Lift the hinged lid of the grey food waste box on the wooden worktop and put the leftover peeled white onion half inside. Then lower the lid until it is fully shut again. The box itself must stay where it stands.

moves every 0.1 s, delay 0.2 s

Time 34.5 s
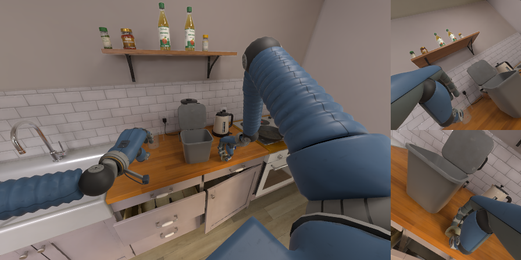C528 R555659441497600506462493592027t527548697i541602699m511602699r482568593e553498365 L438600387500572569500569428043t526460698i537391700m507390699r478389694e350553252

Rt500505499i500497499r500500498
Rt500504499m500498499
Rt500505499i500496499m500497499r500501498
hold
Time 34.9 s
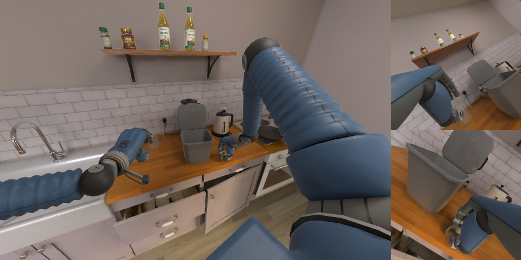C528 R555659441497600506462493592025t527550697i541601699m511601699r482568592e553498365 L438600387500572569500569428043t526460698i537391700m507390699r478389694e350553252

R499494498
R499488498
R499479498500499500500
R500471498500498500500
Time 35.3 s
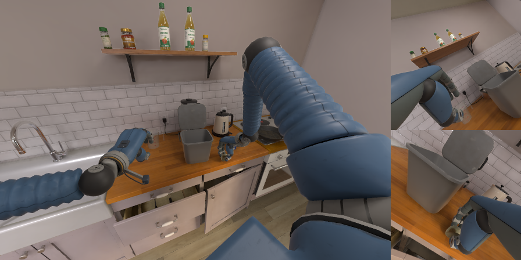C528 R555658441497600507462493592025t527550697i542600699m511600699r482569590e553497364 L438600387500572569500569428043t526460698i537391700m507390699r478389694e350553252

R500460498500495499500
R500449498499492498500
R499441499499487498500t501507499i499496499m500497499e530464476
R499436499499483497500t501508498m500496499e527466475
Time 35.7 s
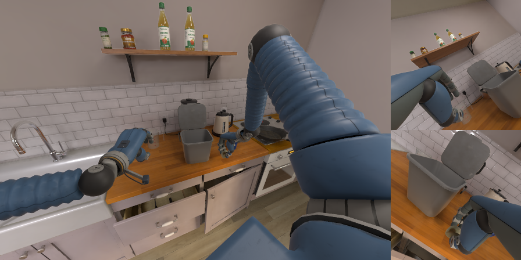C528 R555649440498600507459493591025t527550697i542600699m511600699r482569590e555491361 L438600387500572569500569428043t526460698i537391700m507390699r478389694e350553252

R500435499499480497500i499495499e514471477
R500435499499479496500t501508498m500496499e498477480
R500435498498478496500
R500435498498478496500
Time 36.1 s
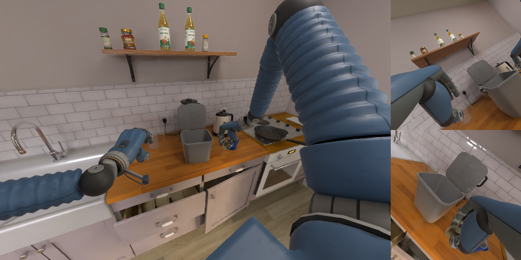C528 R554629441500600506442495581024t527551697i542600700m511600699r482569590e563478352 L438600387500572569500569428043t526460698i537391700m507390699r478389694e350553252

R497436498498478496500
R493438498498478496500
R483446500497478495500e474500499
R469455502497478495500
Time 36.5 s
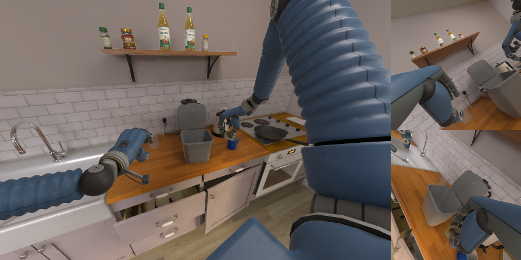C528 R554608441503600506423498564023t527551697i542600700m511600699r482569590e558470344 L438600387500572569500569428043t526460698i537391700m507390699r478389694e350553252

R455469505498479495500
R444482507498481496500
R439492508499482497500
R437497509499484498500
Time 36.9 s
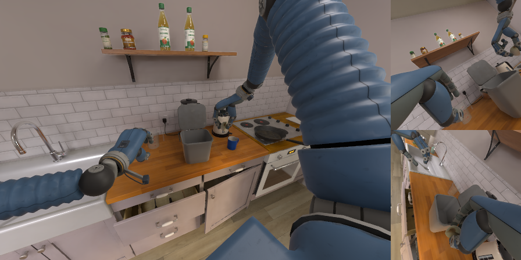C528 R542594443507600505409505540023t527551697i542600700m511600699r482569590e547469343 L438600387500572569500569428043t526460698i537391700m507390699r478389694e350553252

R437498508500484498500e470526518
R437499508500485498500e471528518
R439506507500485498500e473531520
R444517507500487499500
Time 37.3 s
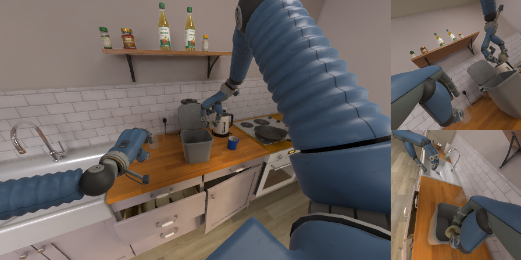C528 R522594446510599505403509522023t527551697i542600700m511600699r482569590e536475346 L439600387500572569500569428043t526460698i537391700m507390699r478389694e350553252

R456532505500490500500
R471546503501493501500
R485555501501496501500
R495560499e499537524
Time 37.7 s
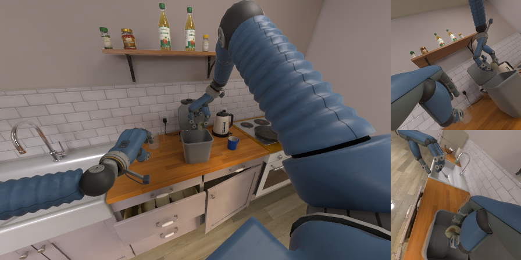C528 R506603449512599505401512509023t527551697i542600700m511600699r482569590e529485351 L439600387500572569500569428043t526460698i537391700m507390699r478389694e351553252

R499561498e502538525
R501561497e503539524
R501561498e503541524
R501561499e503544524
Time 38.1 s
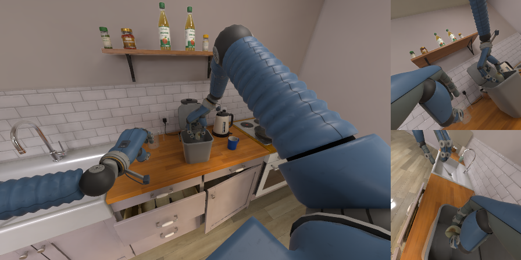C528 R504621449512599505401511507023t527551697i542600700m511600699r482569590e528492356 L439600387500572569500569428043t526460698i537391700m507390699r478389694e350553252

R501559498e502544523
R502555498e502544521
R502547498e501540517
R501536498e502534514
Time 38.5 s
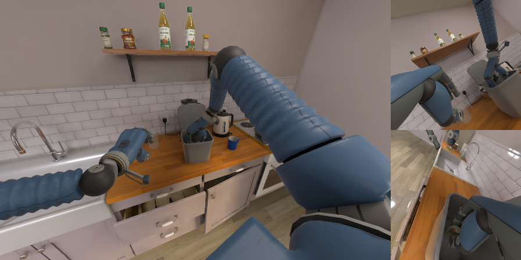C528 R504644449511599505401511507023t527551697i542600700m511600699r482569590e529506364 L439600387500572569500569428043t526460698i537391700m507390699r478389694e350553252

R501526498
R501519498
R501514498
hold
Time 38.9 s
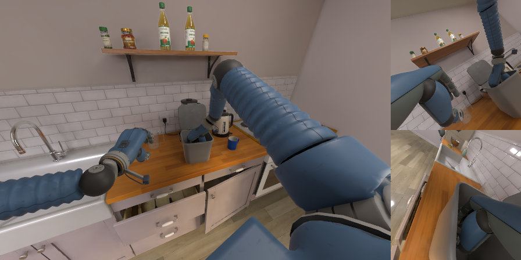C528 R504654449511599506401511507023t527551697i542600700m511600699r482569590e529512366 L439600387500572569500569428043t526460698i537391700m507390699r478389694e350553252

R500502498
R500499498
hold
hold
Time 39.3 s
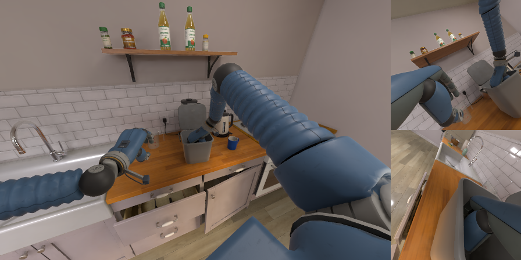C528 R504657449511599506401510507023t527551697i542600700m511600699r482569590e530515368 L439600387500572569500569428043t526460698i537391700m507390699r478389694e350553252

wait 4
R501497498
hold
hold
hold
Rt500506499i499496499
Rt500502500i500499500m500499500
Rt500499500i500501500m500501500
Rt500498500i500502500m500502500
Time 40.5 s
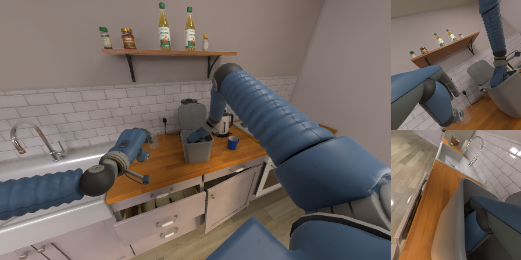C528 R505657449511599506401510507024t527550697i541600700m511600699r482569590e530515368 L439600387500572569500569428043t526460698i537391700m507390699r478389694e350553252

Rt500497500i500503500m500504500
Rt500496500i500504500m500504500
Rt500487500i500511499m500512500r500497507
Ri500513500m500511500r500498508
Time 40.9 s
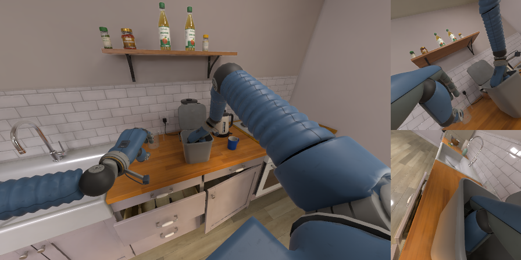C528 R505657449511599506401510507029t527548698i542602700m511602699r482569590e530515368 L439600387500572569500569428043t526460698i537391700m507390699r478389694e350553252

Ri500510500m500509500r500498508
Ri500504500r500499509
Rt500499500r500498508
Ri500499500
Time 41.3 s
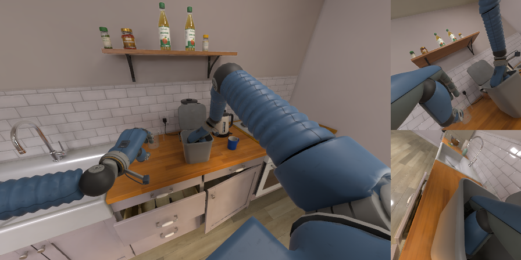C528 R505657449511599506401510507054t527535698i542616700m511615699r482566599e530515368 L439600387500572569500569428043t526460698i537391700m507390699r478389694e350553252

hold
Rr500500501
hold
hold
R500497499
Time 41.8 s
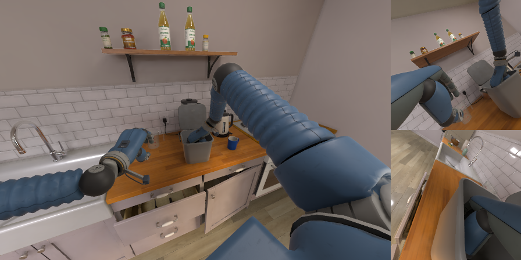C528 R505657449511599506401510507055t527534698i542615700m511615699r482565606e530515368 L439600387500572569500569428043t526460698i537391700m507390699r478389694e350553252

R500490499
R500482498
R499470498
R500459498
R500446498e497479490
R500437498e497475488
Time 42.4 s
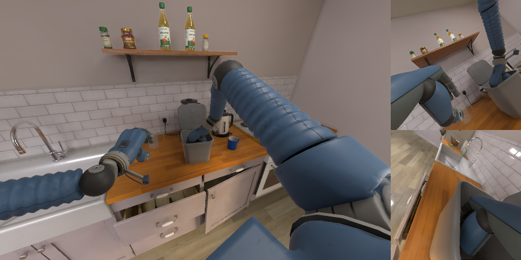C528 R504652449511599506401510507055t527534698i542615700m511615699r482565606e530509365 L439600387500572569500569428043t526460698i537391700m507390699r478389694e350553251

R500439498e497478488
R500447498e496484491
R500456498
R500460499
